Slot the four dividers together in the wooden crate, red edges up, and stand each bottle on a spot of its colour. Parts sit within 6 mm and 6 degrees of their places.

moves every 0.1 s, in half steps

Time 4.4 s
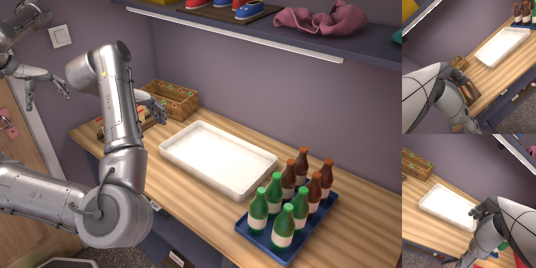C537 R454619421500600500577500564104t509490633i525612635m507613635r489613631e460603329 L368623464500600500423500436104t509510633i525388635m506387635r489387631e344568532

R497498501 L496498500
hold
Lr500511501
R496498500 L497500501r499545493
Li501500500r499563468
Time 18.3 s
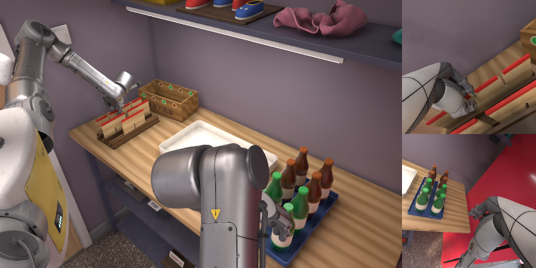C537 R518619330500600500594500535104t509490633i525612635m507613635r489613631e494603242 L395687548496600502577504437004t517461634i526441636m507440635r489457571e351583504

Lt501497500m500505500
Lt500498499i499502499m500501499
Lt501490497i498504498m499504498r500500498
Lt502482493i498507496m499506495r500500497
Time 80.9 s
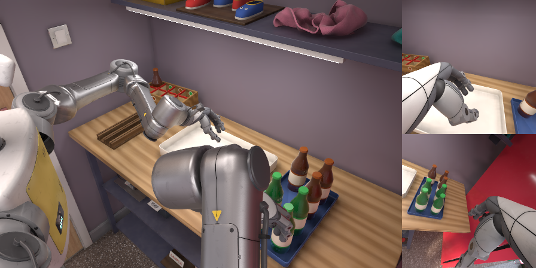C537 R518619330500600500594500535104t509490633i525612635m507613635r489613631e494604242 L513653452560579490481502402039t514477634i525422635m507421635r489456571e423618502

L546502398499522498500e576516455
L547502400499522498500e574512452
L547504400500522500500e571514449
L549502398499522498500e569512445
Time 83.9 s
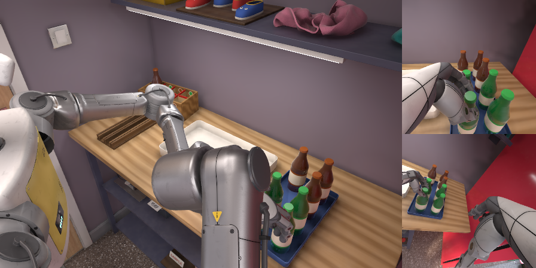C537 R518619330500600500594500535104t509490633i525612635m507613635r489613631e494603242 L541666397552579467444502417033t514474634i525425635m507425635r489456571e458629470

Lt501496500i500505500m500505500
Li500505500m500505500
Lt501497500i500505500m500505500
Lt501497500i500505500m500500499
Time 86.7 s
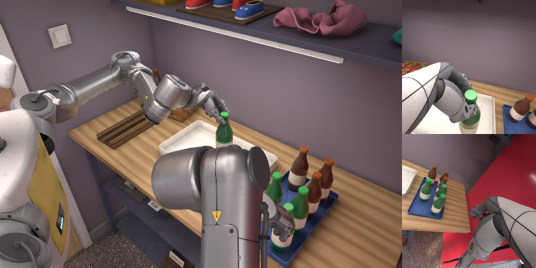C537 R518619330500600500594500535104t509490633i525612635m507613635r489613631e494604242 L516635452560579490482502402020t515469634i525434635m507431635r489453560e426609502

L449498603500476500500t502477492e424488535
L449496603501476502500t502477492e425482529
L449498603499476503500t501477492e426486527
L450492604500476500500t501477492e424482523
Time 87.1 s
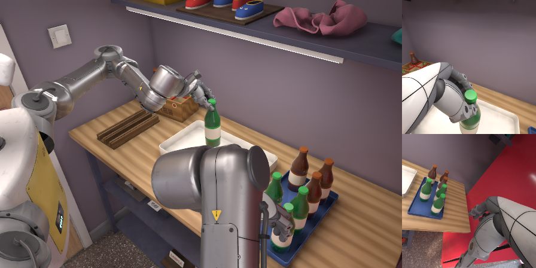C537 R518619330500600500594500535104t509490633i525612635m507613635r489613631e494603241 L505635477561580501501501400020t515469634i525434635m507432635r489453560e409606509

L449496603500476500500t501477492e426480517
L451496602501476502500t501477492e433474512
L451496602501476502500t501477492
L452494596500478500500t501477492i499510497
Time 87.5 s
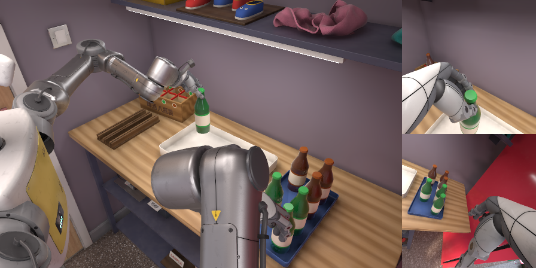C537 R518619330500600500594500535104t509490633i525612635m507613635r489613631e494604242 L495635499559580511517501401020t515469634i525434635m507432635r489453560e394601512

L465494565500484500500t501477492
Lt501477492
Lt501477492m499513494
L501494494t501477492
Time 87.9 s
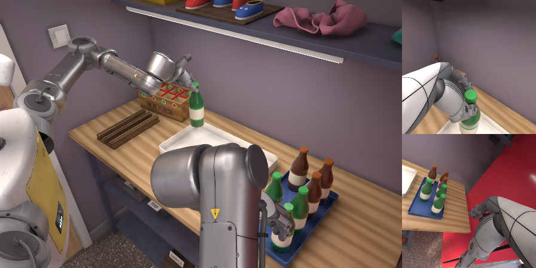C537 R518619330500600500594500535104t509490633i525612635m507613635r489613631e494604242 L491635508558580515524501403020t515469634i526434635m507432635r489453560e388599512

Lt501477492
Lt501477492
L495494496t501477492
L497494495t501477492
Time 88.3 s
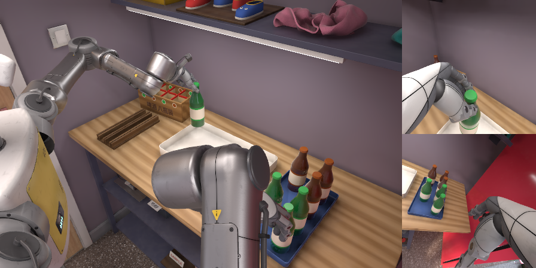C537 R518619330500600500594500535104t509490633i525612635m507613635r489613631e494604242 L491635508558580515524501403020t515469634i526434635m506432635r489453560e388599512

Lt501477492
Lt501477492
Lt501477492
Lt501477492
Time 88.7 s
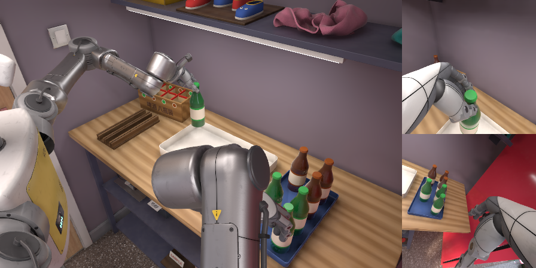C537 R518619330500600500594500535104t509490633i525612635m507613635r489613631e494604242 L491635507558580515524501403020t515469634i526434635m506432635r489453560e389600512

L487494516502496499500t501477492
L470496555502488499500t500477492
L455496589501480502500t500477492e458480499
L449496603501476502500t500477492e456474499
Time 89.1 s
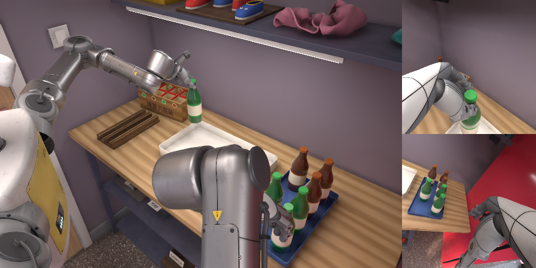C537 R518619330500600500594500535104t509490633i525612635m507613635r489613631e494603242 L487635518556580520531502405020t515469634i526434635m506432635r489453560e383597512

L449494603500476500500t500477492
L451494602500476500500t500477492
L451494602500476500500t500477492
L453494600501476502500t500477492
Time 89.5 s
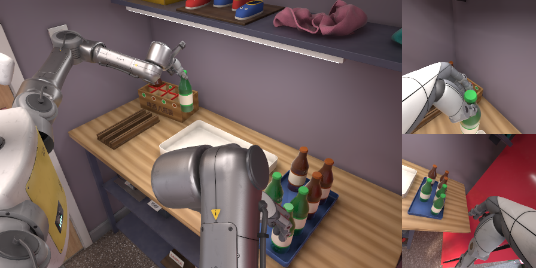C537 R518619330500600500594500535104t509490633i525612635m507613635r489613631e494603242 L478635537553581527545501411020t515469634i526434635m506432635r489453560e375593511

L450494600503476501500t500477492
L451492599502476499500t500477492
L451494602500476500500t500477492
L453494600501476502500t500477492e506502501
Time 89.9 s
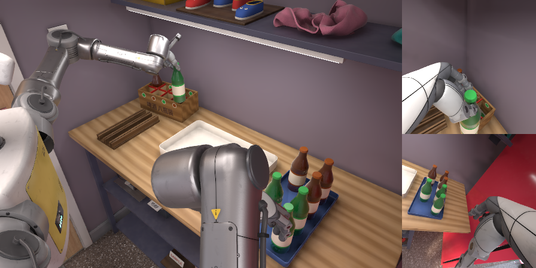C537 R518619330500600500594500535104t509490633i525612635m507613635r489613631e494603242 L468635559547581536559501419020t515469634i526434635m506432635r489453560e371593511

L453494600503478501500t500477492m500513494e511504502
L454492599503476501500t500477492e517510503
L452492596500476500500t500477492e522516504
L454492592500478500500t500477492e531520506
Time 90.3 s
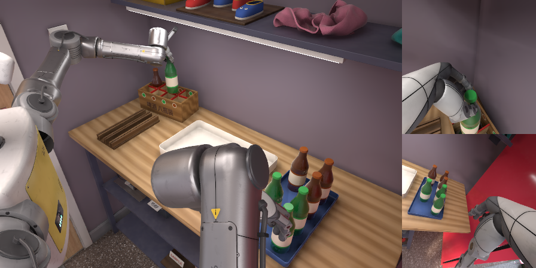C537 R518619330500600500594500535104t509490633i525612635m507613635r489613631e494603241 L459635581540581543572502430020t515469634i526434635m507432635r489453560e373594511

L458496584503480501500t500477492e532520505
L465498573503482501500t500477492
L474500554503486501500t500477492
L482502537503490501500t499477493
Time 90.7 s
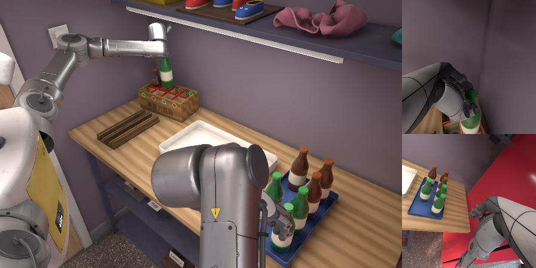C537 R518619331500600500594500535104t509490633i525612635m507613635r489613631e494603241 L450636599533581547580502440020t515469634i526434635m507432635r489453560e379597512

L488502521503494501500t499477493
Lt499477492
L498494497500498500500t500477492
Lt499477492
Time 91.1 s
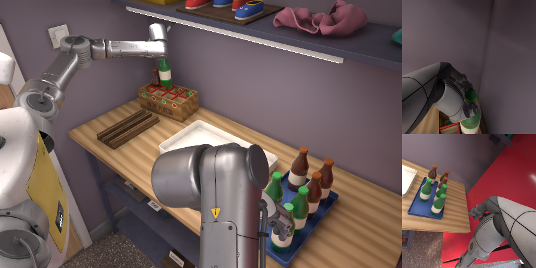C537 R518619331500600500594500535104t509490633i525612635m507613635r489613631e494603241 L448637604531581549583502444020t515469634i526434635m507432635r489453560e380599512

L498494494t499477492
Lt499477492
Lt499477492
Lt499477492
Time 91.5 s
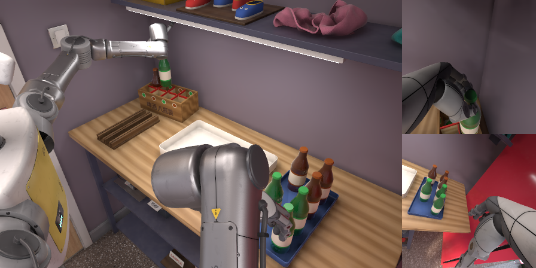C537 R518619331500600500594500535104t509490633i525612635m507613635r489613631e494603241 L448637603531581549583502444020t515469634i526434635m507432635r489453560e381599512

Lt499477492
Lt499477492
Lt499477492
L498492494t499477492
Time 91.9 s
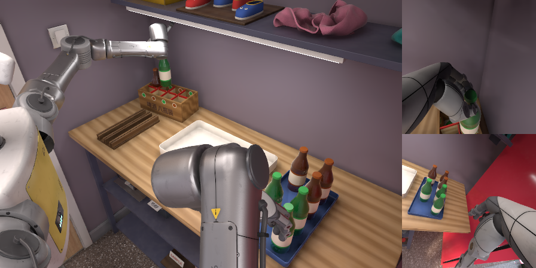C537 R518619331500600500594500535104t509490633i525612635m507613635r489613631e494603241 L448637603531581549583502444020t515469634i526434635m507432635r489453560e381599512

L500492493t499477492
Lt499477492
Lt499477492
Lt499477492
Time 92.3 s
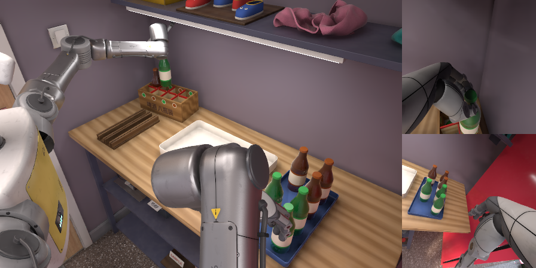C537 R518619330500600500594500535104t509490633i525612635m507613635r489613631e494603241 L449637603531581549583502444020t515469634i526434635m507432635r489453560e381599512

Lt499477492
L498498497t499477492
L496502498t499477492
L496510498t499477492
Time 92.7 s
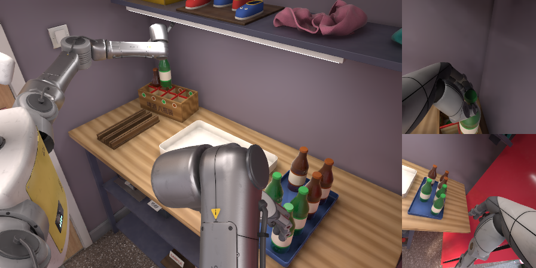C537 R518619330500600500594500535104t509490633i525612635m507613635r489613631e494603241 L449638603531581549583502444020t515469634i526434635m507432635r489453560e381599512

L497516495t499477492
L498520494t499477492
L498520494t499477492
L498512497t499477492
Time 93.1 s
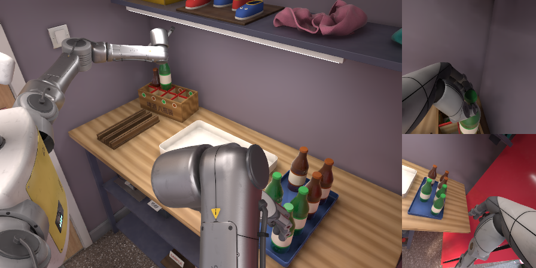C537 R518619331500600500594500535104t509490633i525612635m507613635r489613631e494603241 L448642603531581549583502444020t515469634i526434635m507432635r489453560e381601512

Lt499477492
Lt499477492
Lt499477492
Lt499477493
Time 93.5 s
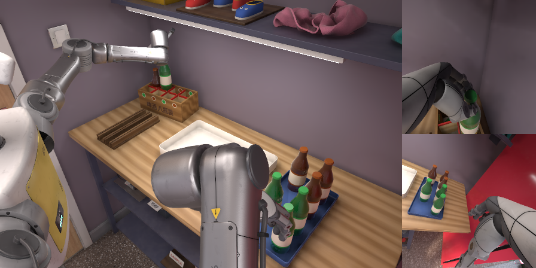C537 R518619331500600500594500535104t509490633i525612635m507613635r489613631e494603241 L448644604531581549583502444020t515469634i526434635m507432635r489453560e381601512

Lt499477493
L498504494t499477492
L498528494t499477492
L498554494t499477492
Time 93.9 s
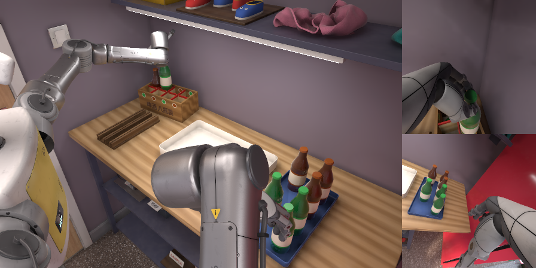C537 R518619330500600500594500535104t509490633i525612635m507613635r489613631e494603241 L448647603531581549583502444020t515469634i526434635m507432635r489453560e381602512

L498572497t499477492e511530502
L499572496t499477492e513528498
L498554494t499477492
L498536494t499477492
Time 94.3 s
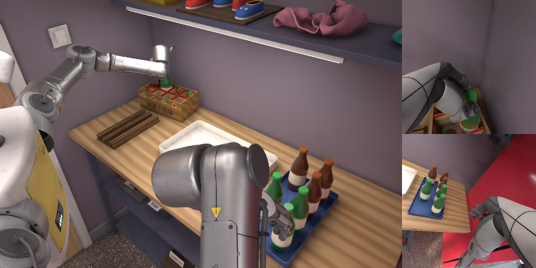C537 R518619331500600500594500535104t509490633i525612635m507613635r489613631e494603241 L449662603531581549583502444020t515469634i526434635m507432635r489453560e382608513

L497526495t498477492m500514494
L498518497t499487497i499505499m500508497
L499510496t500499500i500501500m500501500
Lt500501500i500499500m499500500
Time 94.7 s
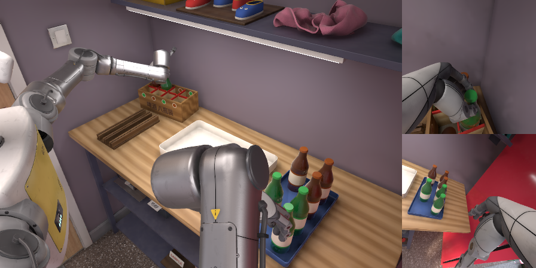C537 R518619330500600500594500535104t509490633i525612635m507613635r489613631e494603241 L449665603531581550583502444021t515470634i526433636m507431635r489453560e383610512

L499508496m499499500
L499510498t500501500i500499500
Lm500499500
Lt499504500i500496500m500496500
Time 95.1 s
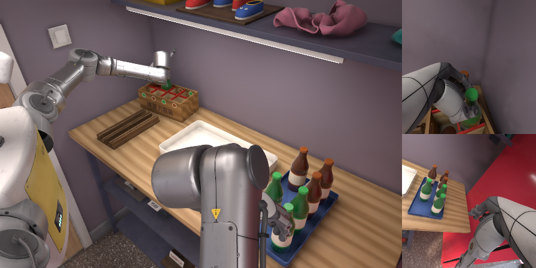C537 R518619330500600500594500535104t509490633i525612635m507613635r489613631e494603241 L448667603531581549583502444025t515471634i526431636m506429635r489453560e383611512

Lt499508500i500489500m500491500r500502505
Lt499507500i499489500m500490500r500503507
Lt500503500i499494500m500495500r500503507
L498496497r500501506
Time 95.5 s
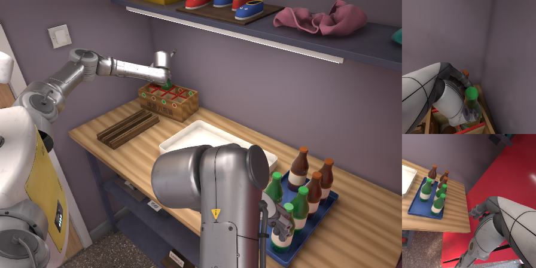C537 R518619330500600500594500535104t509490633i525612635m507613635r489613631e494603241 L449667603531581549583502444041t514478634i526421636m506420635r489456566e383611512

Lt500499500m500501500
L497496499r500500503
hold
hold
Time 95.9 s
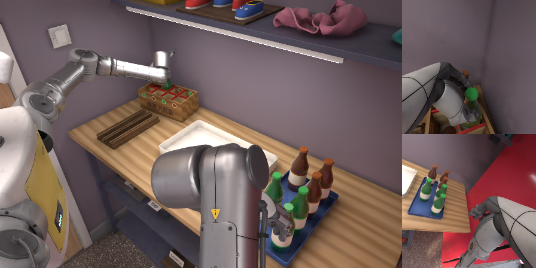C537 R518619330500600500594500535104t509490633i525612635m507613635r489613631e494603241 L448667603531581549583502444040t514477634i525421636m506421635r489456571e383611512

hold
L499474496
L502450492
L518438473502504499500
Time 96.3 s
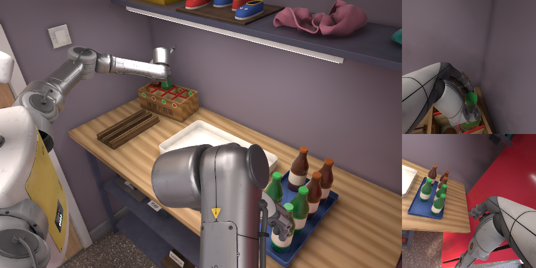C537 R518619330500600500594500535104t509490633i525612635m507613635r489613631e494603241 L449661603531581549583502444040t514477634i525421636m506421635r489456571e382609513

L537444451502510499500
L555460431500514500500
Re501502502 L567478418500516500500m500501500e512490499
L572488414500516500500e517498500
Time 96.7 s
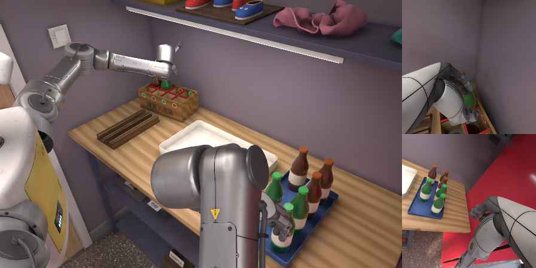C537 R518619330500600500594500535104t509490633i525612635m507613635r489613631e494603241 L459655591535581547578503437040t514477634i525421636m506421635r489456571e382605513

L573490411500516500500e520500501
L571490413499516498500
L571492413499516498500
L573494411499516498500
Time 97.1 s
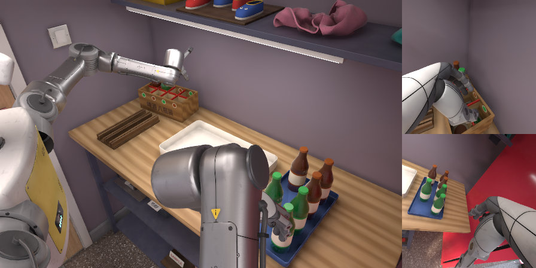C537 R518619330500600500594500535104t509490633i525612635m507613635r489613631e494603241 L476653571542581542569502428040t514477634i525421636m506421635r489456571e386606512

L571494413500518500500
L571496413500518500500e547512497
L569494414500516500500
L571494413501516497500
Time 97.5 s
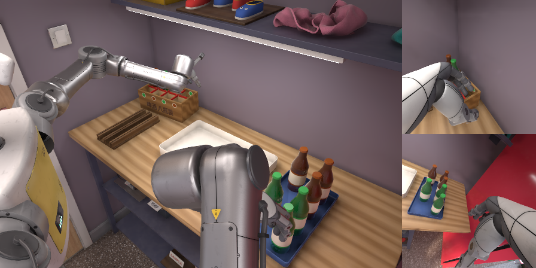C537 R518619330500600500594500535104t509490633i525612635m507613635r489613631e494603241 L491652553546580537560503420040t514477634i525421636m506421635r489456571e394608512

L571496413499516498500
L570498415500516500500e561520487
L570496415500518500500e560516485
L571498413501518497500e564514483
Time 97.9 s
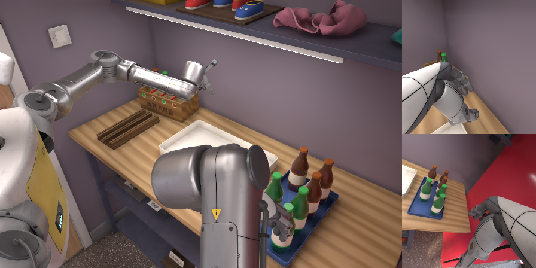C537 R518619330500600500594500535104t509490633i525612635m507613635r489613631e494603241 L506652535551580532550502414040t514477634i525421636m506421635r489456571e405612509

L569500414499516498500e566518479
L570498415500516500500e566514476
L570498415500516500500
L569500414502516499500
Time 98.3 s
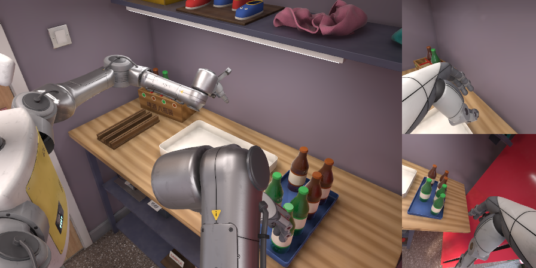C537 R518619330500600500594500535104t509490633i525612635m507613635r489613631e494603241 L520652520554580527542503409040t514477634i525421636m506421635r489456571e418615505

L569498414501516497500
L570498415499518498500e567510464
L570498415499518498500e568504461
L568498415500516500500e567508456
